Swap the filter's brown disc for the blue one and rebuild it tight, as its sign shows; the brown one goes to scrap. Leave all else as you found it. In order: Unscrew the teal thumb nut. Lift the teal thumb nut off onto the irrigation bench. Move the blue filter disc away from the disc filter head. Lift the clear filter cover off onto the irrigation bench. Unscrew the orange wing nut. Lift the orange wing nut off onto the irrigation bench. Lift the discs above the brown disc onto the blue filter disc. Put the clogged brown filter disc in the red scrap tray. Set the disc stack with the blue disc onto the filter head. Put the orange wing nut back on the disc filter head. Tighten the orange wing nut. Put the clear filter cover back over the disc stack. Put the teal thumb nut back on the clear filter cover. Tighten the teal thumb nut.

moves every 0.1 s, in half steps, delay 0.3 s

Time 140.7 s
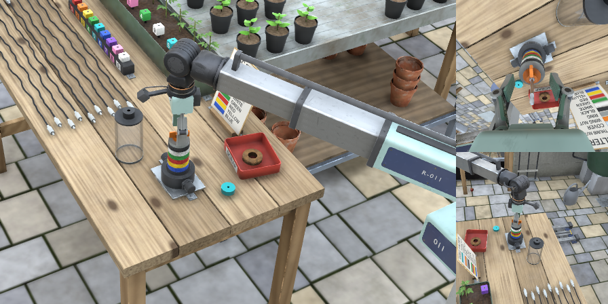C541 R489811623500600500471500596066e512757613

R500500500500342500500
R500500500500342500500
R500500500500344500500
R500500500500344500500
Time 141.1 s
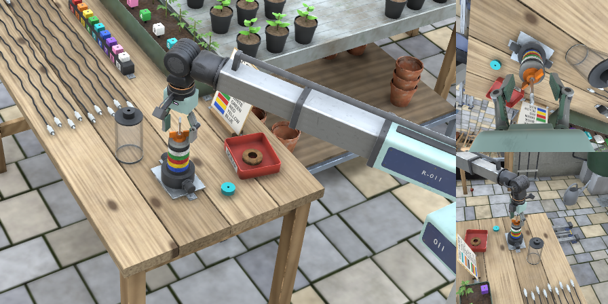C541 R489811623500600500408500538066e512757613

R500500500500344500500
R500500500500342500500
R500500500500342500500
R500500500500342500500
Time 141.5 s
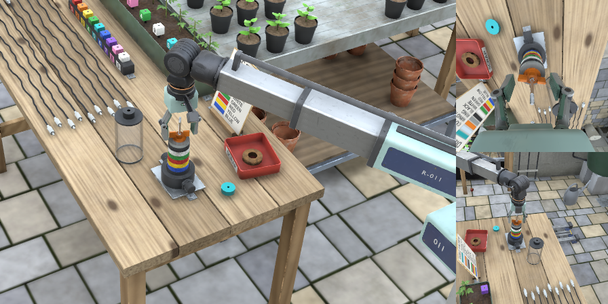C541 R489811623500600500412500452066e512757613

R500500500500344500500
R500500500500344500500
R500500500500344500500
R500500500500344500500
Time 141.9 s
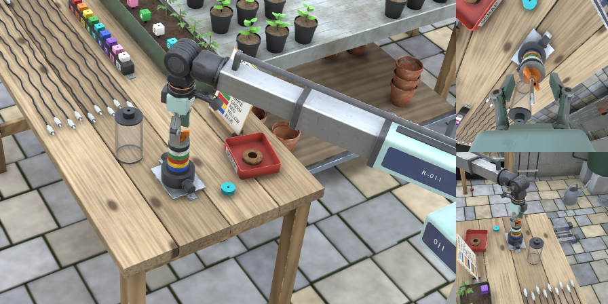C541 R489811623500600500483500401066e512757613

R500500500500342500500
R500500500500342500500
R500500500501342502500
R500500500501344502500
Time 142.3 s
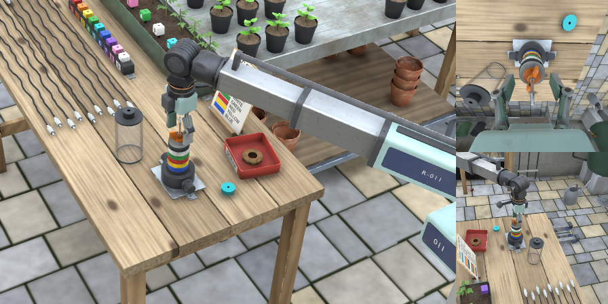C541 R489811623500600500566500425066e512757614

R500500500501344502500
R500500500500344500500
R500500500500348500500
R500500500500374500500
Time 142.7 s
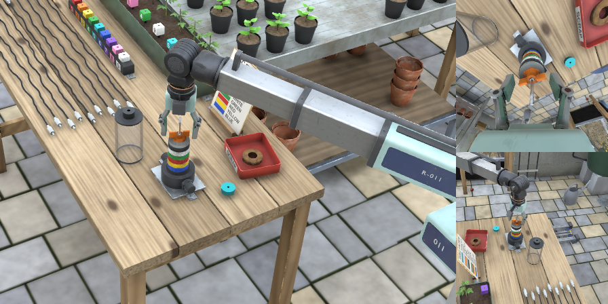C541 R489811623500600500600500504066e512757613

R500500500500408500460
R500500500500448500460
R500500500500476500460
R500500500500492500460
